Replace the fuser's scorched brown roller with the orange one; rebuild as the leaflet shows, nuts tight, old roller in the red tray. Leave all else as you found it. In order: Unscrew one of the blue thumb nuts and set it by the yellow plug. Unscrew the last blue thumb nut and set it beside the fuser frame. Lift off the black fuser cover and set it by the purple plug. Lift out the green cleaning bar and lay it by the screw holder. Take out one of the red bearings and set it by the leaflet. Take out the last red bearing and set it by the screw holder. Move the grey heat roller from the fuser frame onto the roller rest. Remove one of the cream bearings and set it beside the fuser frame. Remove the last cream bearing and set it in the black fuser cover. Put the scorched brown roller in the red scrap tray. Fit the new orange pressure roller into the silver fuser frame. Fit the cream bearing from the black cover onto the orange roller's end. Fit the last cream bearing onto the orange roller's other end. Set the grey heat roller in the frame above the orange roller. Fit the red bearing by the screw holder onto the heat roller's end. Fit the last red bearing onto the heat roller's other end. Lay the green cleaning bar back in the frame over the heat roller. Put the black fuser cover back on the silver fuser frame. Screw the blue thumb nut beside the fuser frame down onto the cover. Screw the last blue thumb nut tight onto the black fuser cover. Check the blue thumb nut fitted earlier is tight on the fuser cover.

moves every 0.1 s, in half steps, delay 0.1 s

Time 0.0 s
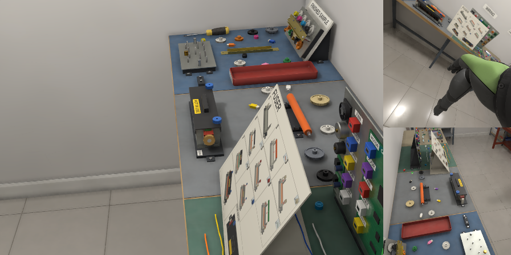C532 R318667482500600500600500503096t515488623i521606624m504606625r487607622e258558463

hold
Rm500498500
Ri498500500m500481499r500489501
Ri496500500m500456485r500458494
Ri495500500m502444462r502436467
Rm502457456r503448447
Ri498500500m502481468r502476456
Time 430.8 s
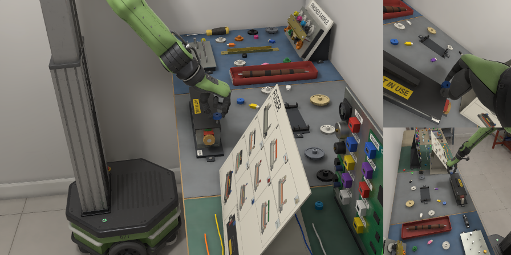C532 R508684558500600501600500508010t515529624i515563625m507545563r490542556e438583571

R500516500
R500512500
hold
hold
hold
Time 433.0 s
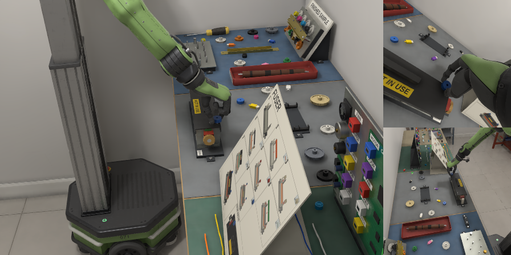C532 R507687558500600501600500508006t505530625i525558625m507545569r490541562e438585571

Rt512512496i495491496
Rt511513496i496489496
Rt509514496m500500501
Rt503500499i497502500
Rt501497499i499505500
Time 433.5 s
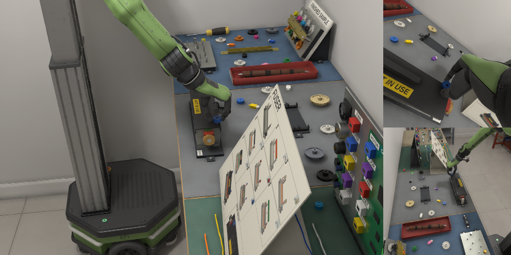C532 R508687558500600501600500508010t515528625i516562625m507545569r490541562e438585571

Rt500496500i501505500
Rt495498500i505503500
Rt489501500i510499500
Rt485506500i513495500
Rt488507500i512493500
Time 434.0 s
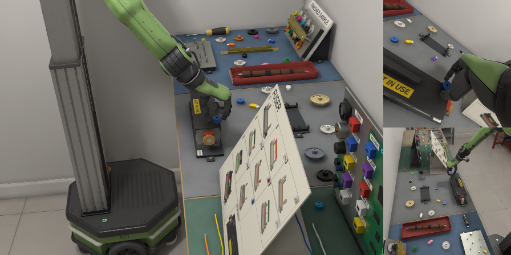C532 R508687559500600501600500508016t511525624i520567625m507545570r490541562e438585571

Rt496509500i505492499
Rt505511499i497489498
Rt510513498i493487496
Rt512510499i494491497
hold
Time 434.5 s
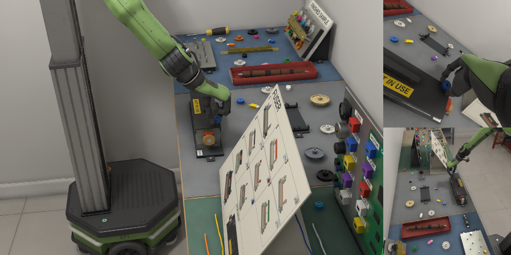C532 R507687558500600501600500508002t502533624i528556624m507545570r490541562e438585571

Ri495493497
Rt511509498i494493497
Rt512510497
Rt513511496i494492496
Rt512512496i495491496
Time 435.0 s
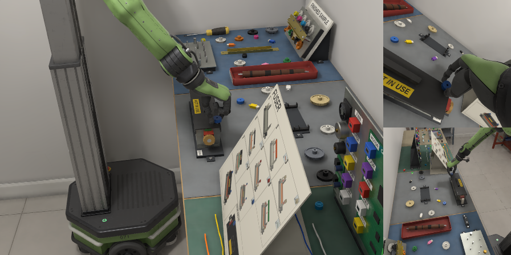C532 R507687558500600501600500508007t506530625i524559625m507545570r490541562e438585571

Rt511513496i495490496
Rt509514496
Rt504501499i497501500
Rt502498499i499504500
Rt501496500i499505500
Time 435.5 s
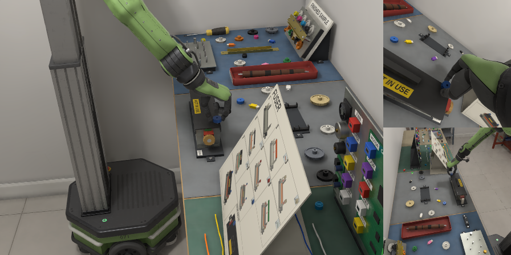C532 R508687558500600501600500508011t515528625i516562625m507545570r490541562e438585571

Rt498498500i502504500
Rt492500500i508501500
Rt487504500i513496500
Rt486507500i513493500
Rt492508500i507492500
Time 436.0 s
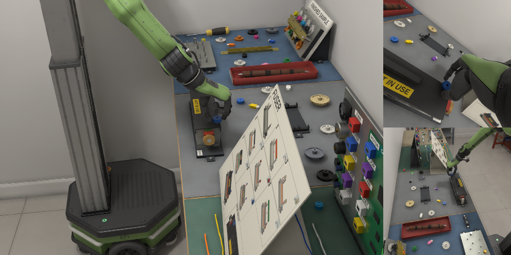C532 R508687558500600501600500508015t508526624i523566625m507545570r490541562e438585571

Rt501510499i500491498
Rt508512499i494488497
Rt510513498i493488496
Rt511509499i495493498
Ri495493497
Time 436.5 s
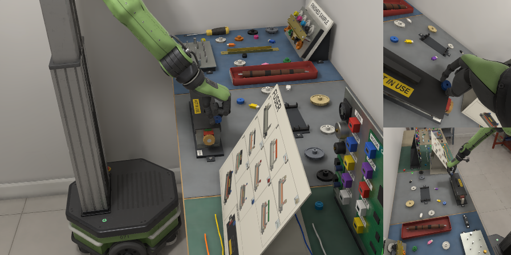C532 R507687558500600501600500508002t502533624i528556624m507545570r490541562e438585571

Rt512509498i495493497
Rt512510497i495493496
Rt512511497i494492496
Rt512512496
Rt511513496i495490496
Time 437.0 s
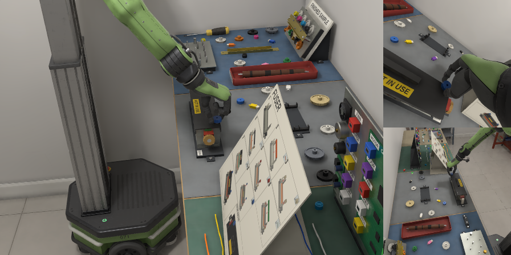C532 R507687558500600501600500508008t507530625i523560625m507545570r490541562e438585571

Rt510514495i497490496
Rt508514496
Rt502499499i498503500
Rt501496500i499505500
Rt499496500i500505500
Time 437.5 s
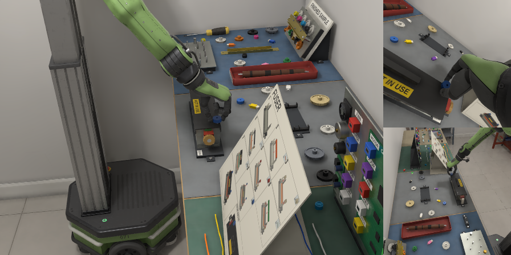C532 R508687558500600501600500508011t515528624i516563625m507545570r490541562e438585571

Rt494498500i505502500
Rt488502500i511498500
Rt485506500i513494500
Rt489508500i510493500
Rt498509499i503492499
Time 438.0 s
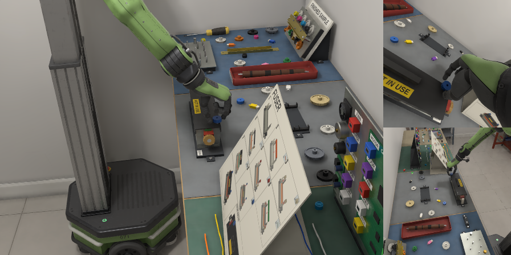C532 R508687558500600501600500508013t504526624i526565625m507545570r490541562e438585571

Rt506512499i496489498
Rt510513498i493487496
Rt512509499i495492497
hold
Ri495493497
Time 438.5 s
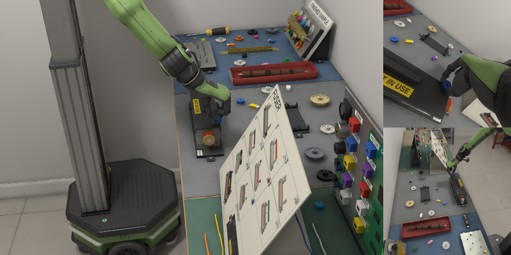C532 R507687558500600501600500508002t502533624i527556624m507545570r490541562e438585571

Rt511509498i494493497
Rt512510497
Rt513511496i495492496
Rt512512496i495491496
Rt511513496i495490496
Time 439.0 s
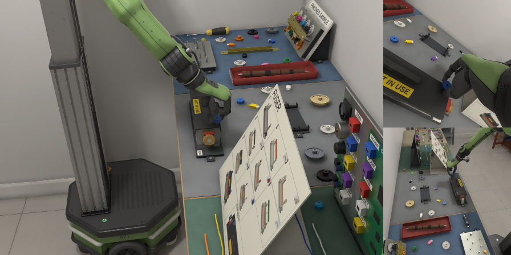C532 R508687558500600501600500508009t509529624i522560625m507545570r490541562e438585571

Rt509514496
Rt503500500i497501500
Rt502497500i499504500
Rt501496500i500505500
Rt497498500i504503500
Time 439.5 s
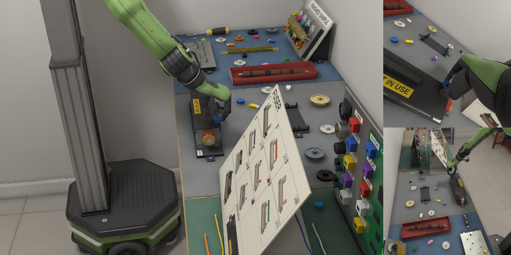C532 R508687558500600501600500508014t515526624i515565625m507545570r490541562e438585571

Rt490501499i509500500
Rt486505500i513496500
Rt487507500i512493500
Rt494508500i506492500
Rt503511499i499490498
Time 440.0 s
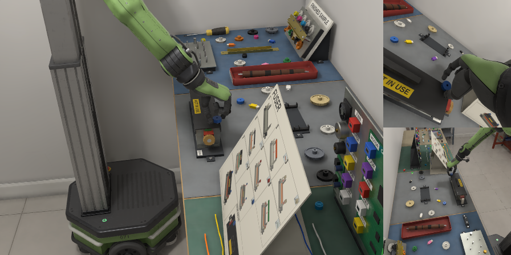C532 R508687558500600501600500508011t502528624i529563625m507545570r490541562e438585571

Rt509513498i494487496
Rt512510499i494490497
hold
Rt511508499i495493497
Rt511509498i494493497
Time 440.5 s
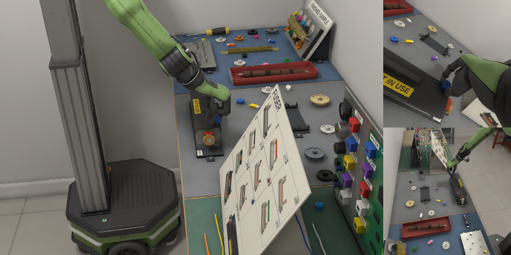C532 R507687558500600501600500508003t503532625i528556625m507545570r490541562e438585571

Rt512510497i494493496
Rt512511496i494492496
Rt512512496i495491496
Rt511513496i495490496
Rt510514496i496490496
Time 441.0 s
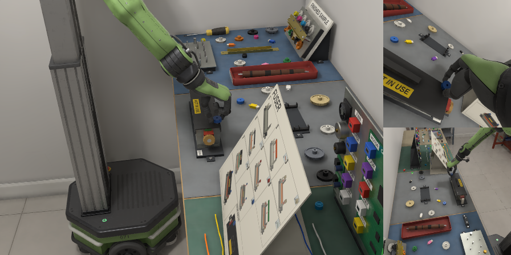C532 R508687558500600501600500508009t509529624i521560625m507545570r490541562e438585571

Rt504501500i496502500
Rt502499499i498503500
Rt500496499i499505500
Rt499497500i502504500
Rt493499500i507501500
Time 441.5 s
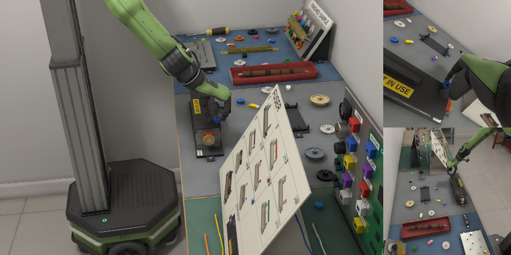C532 R508687559500600501600500508014t515526624i515565625m507545570r490541562e438585571

Rt488503500i512497500
Rt486507500i513493500
Rt491508500i509493500
Rt499510500i501491499
Rt507512499i495489497
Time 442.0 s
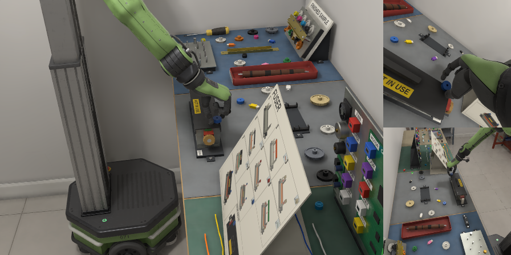C532 R508687558500600501600500508008t501530624i530561625m507545570r490541562e438585571

Rt510514498i493487496
Rt511509499i495492498
Ri495493497
Rt512508498
Rt511510497i494493496
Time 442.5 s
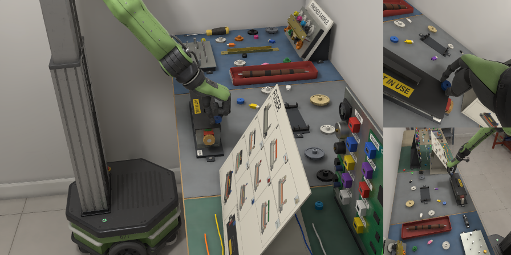C532 R507687558500600501600500508003t503532625i527556625m507545570r490541562e438585571

Rt512511496
Rt512512496i494492496
Rt511513496i495491496
Rt510514496i496490496
Rt508514496
